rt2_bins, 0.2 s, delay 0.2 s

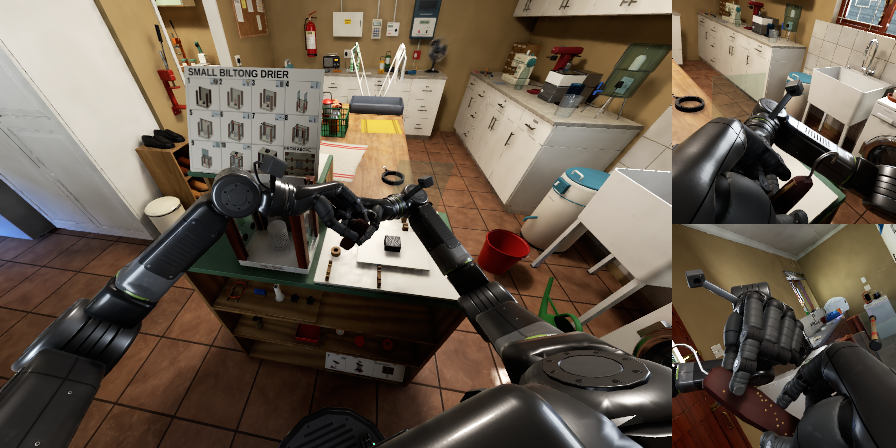R 381 -176 233, -70 69 -18, 59 70 40, 13, tips 16 26 125, 15 63 126, 6 45 63, -10 43 56, -22 42 51. L 358 -177 280, -53 -57 -63, -63 76 -16, 17, tips 15 -24 125, 16 -69 126, 6 -44 74, -10 -40 66, -21 -39 60. Base. Head -20 42. Camera 72 -30 576, 70 -25 -67, -34 -94 0

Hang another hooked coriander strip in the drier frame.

0 128 128 128 128 128 128 255 128 128 128 128 128 128 128 128 128 128 128 128 128 128 128 128 128 128 128 128 128 238 128 126 128 128 130 128 128 128 128 128 128 128 128 128 128 128 128 128 128 128
